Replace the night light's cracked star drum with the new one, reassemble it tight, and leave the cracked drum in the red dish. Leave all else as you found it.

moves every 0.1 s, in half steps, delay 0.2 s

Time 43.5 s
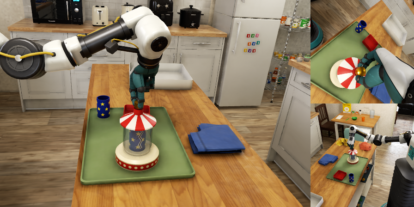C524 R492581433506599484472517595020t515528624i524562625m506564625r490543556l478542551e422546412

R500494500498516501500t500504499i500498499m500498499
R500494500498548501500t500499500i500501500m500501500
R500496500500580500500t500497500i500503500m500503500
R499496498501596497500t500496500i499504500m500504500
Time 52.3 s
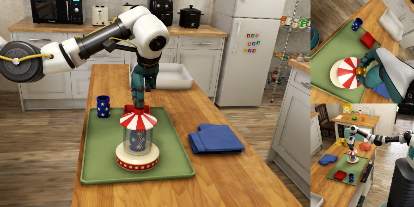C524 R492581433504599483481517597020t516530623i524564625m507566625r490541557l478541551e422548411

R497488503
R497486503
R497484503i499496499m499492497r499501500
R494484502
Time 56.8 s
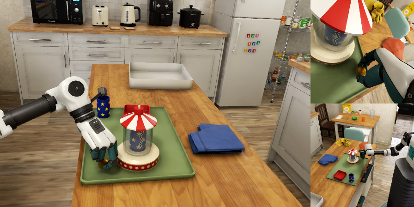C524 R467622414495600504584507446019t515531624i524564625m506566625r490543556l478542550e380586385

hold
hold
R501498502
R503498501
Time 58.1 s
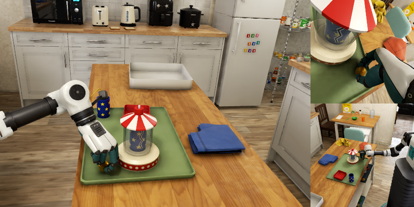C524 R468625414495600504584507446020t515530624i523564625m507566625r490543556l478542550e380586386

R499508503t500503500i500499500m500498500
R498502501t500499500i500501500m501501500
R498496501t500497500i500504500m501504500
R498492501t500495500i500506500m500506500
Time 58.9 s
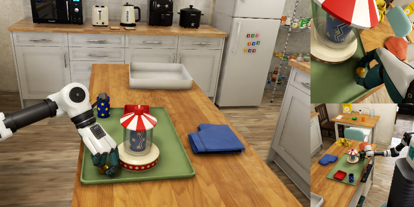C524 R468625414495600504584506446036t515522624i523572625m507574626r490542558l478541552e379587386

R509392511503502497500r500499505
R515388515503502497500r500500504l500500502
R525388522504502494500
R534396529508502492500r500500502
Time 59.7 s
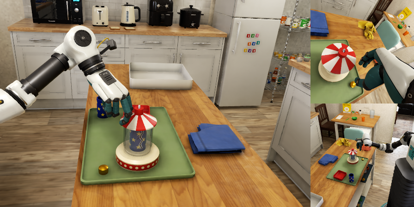C524 R478585422504599512582504444037t515521624i523572626m506573625r490540566l479539559e396577390

R548486541510504487500
R529498527507502491500
R509504511504502494500
R501500502
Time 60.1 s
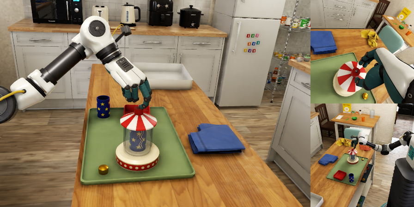C524 R491579432513597520580501440037t515521624i523572626m506573625r490540566l479539559e403575405

hold
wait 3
R496496502
hold
R496496500
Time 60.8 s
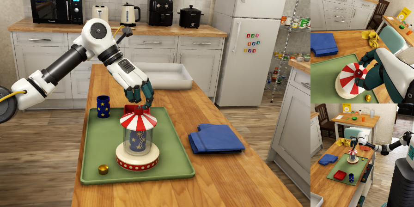C524 R492580433516597521580500440037t515521624i523572626m506573625r490540566l479539559e402575407

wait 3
R498508501
R499522498t500505500i500495500m500495500
R499530498
R497524499i500494500m500495500
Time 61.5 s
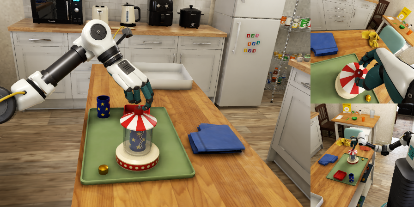C524 R492582433516597521580500440037t515521624i523572626m506573625r490540566l479539559e402576407

R496514502t500504500i500494500m500495500
Rt500504500i500494500m500495500
Rt500504500i500494500m500495500
Rt500499500i500499500m500494500
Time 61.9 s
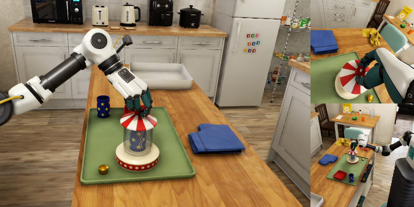C524 R492587433516597521580500440025t515526624i523565626m506567626r490540566l479539559e400578406

Rm500494500
Rm500494499
Rm500493499
Rt501505499i500497499m500497498
Rt501511498i500494499m500495498r500500498l500500499
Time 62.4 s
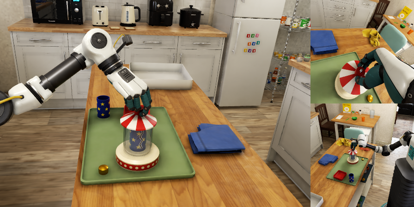C524 R492586432516597521580500440024t515524625i524563626m506562626r490540566l479539559e400578406

Rt501517496i499492498m499492496r500500497l500500497
R496496502t501517496
R498488501i499493497m499491496r500500497
R498474501r500500497l501501498
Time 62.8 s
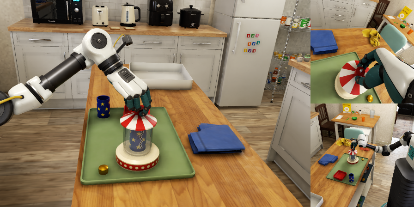C524 R492586432516597521580500440021t515525624i524561626m507562626r490540565l479539558e400578406

R498452501i499492497l501501498
R496434502m500492497r500500497l501501498
R496422502r500500497l500500498
R493420505500498500500
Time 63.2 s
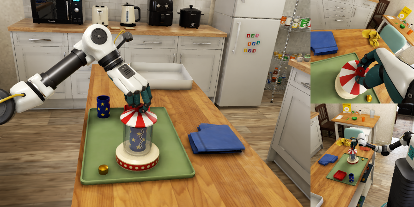C524 R492582433516597521580500440020t515526624i524561625m506561625r490540562l479540555e402576406

R484430520498486501500r500501497l500500498
R475446539498472501500
R463474561500456500500
R453494579500444500500r500501499l500501499
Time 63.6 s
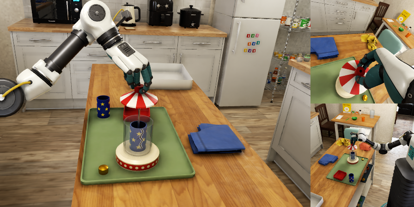C524 R491567434515597521582500443020t515526624i524561625m506561626r490540559l479540553e407571410

R449518585500440500500
R451538584500440500500
R454558576500446500500r499501499
R459572567500452500500
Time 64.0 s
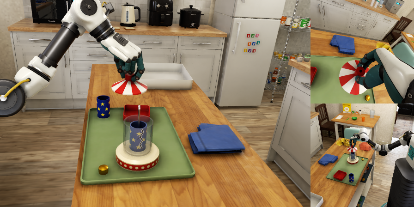C524 R483566449506597524597500476020t515526624i524561625m506561626r490541557l478541552e404574413

R467584555500460500500
R473590544500468500500
R477598534502476499500
R482600525502482499500
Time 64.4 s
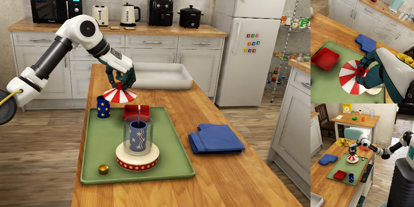C524 R474581464497597524599500512020t515526624i524561625m506561626r490542556l478542551e395582415

R487598516500488500500
R491590510500494500500
R493568505500498500500
R496540502
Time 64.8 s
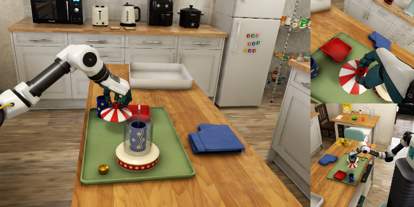C524 R471602469493597524597500526020t515526624i524561625m506561626r490542556l478542551e386588415

R498516501
hold
hold
hold
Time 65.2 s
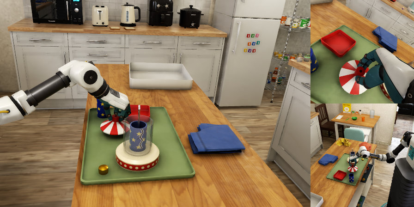C524 R470614470493597524596500527020t515526624i524561625m506561626r490542556l478542551e383590415

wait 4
R498500501
R498508501499500498500
R496514502
R496518502497498499500
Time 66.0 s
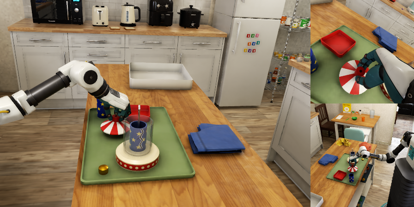C524 R471614470493597524596500527020t515526624i524561625m506561626r490542556l478542551e383590415

R496516502
R496512502499500498500t501512497i499494498m500495498r500501500
R496506502t500504499i500498499m500498499
Rt500499500i500501500m500501500r500499500
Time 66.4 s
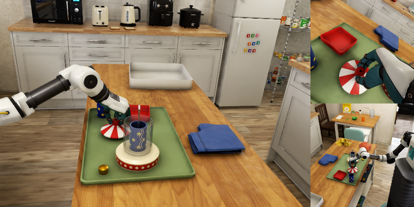C524 R471618470494597522596500528020t515526624i524561625m506561626r490542556l478542551e381590415

R497496499t500497500i500503500m500503500r500499500
R497490499t500495500i500505500m500505500
R497478499t500490500i500513500m500515499r500499502l500499501
R498462501t500496500i500508501m500508500r500499506l501498505
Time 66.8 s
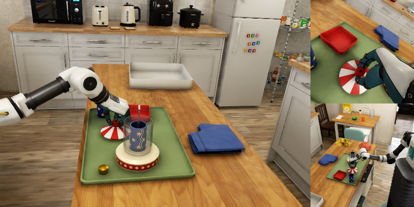C524 R470619470494597523596499527024t515524625i524563625m506563626r490542556l478542551e381590415

R499434498t500487500i499516501m500516500
R501410493t500479500i499523500m500522500l500499503
R509396481503500501500t501471498i500531498m500532499r500500502l500500502
R515394470505502502500m500524499r500500502l500500502
